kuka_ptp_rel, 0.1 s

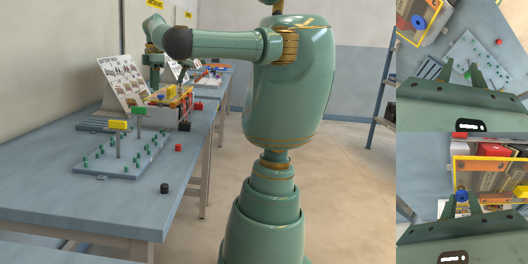R joints 70 72 -61 104 106 -93 -138, 502 -396 155, 30 8 -95, -27 96 0, 28. L joints 95 32 -81 98 131 -121 -43, 487 134 203, 1 -1 -100, -50 87 -1, 40. Torso joints 344. Base. Camera 153 1243 397, 14 -94 -30, -99 -16 5

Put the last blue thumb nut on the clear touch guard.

R: PTP_REL {A1 -0.05, A2 0.12, A3 0.01, A4 0.12, A5 0.01, A6 0.06, A7 0.00}
R: GRIP(17.3)
